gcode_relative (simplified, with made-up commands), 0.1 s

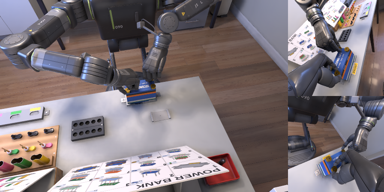R 454 -52 101, -1 0 -100, -51 86 0, 5, tips 13 32 124, 18 61 126, 7 44 67, -10 40 60, -21 40 54. L 413 50 101, 0 0 -100, -77 64 0, 5, tips 17 -32 124, 15 -60 125, 6 -43 66, -10 -40 59, -21 -40 53. Base. Camera 899 -52 669, -57 8 -82, 19 98 -3

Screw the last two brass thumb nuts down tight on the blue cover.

T1 G91 G1 X0.0 Y0.0 Z0.0 A-0.4 B-0.2 C-5.0 S0.0
T1 M100 (thumb) 1.0 -0.5 -0.2
T1 M100 (middle) 0.0 0.0 -1.9
T1 M100 (ring) 0.0 0.9 -1.7
T1 M100 (little) -0.3 1.3 -1.2
T2 G91 G1 X0.0 Y0.0 Z0.0 A0.2 B-0.1 C-5.1 S0.0
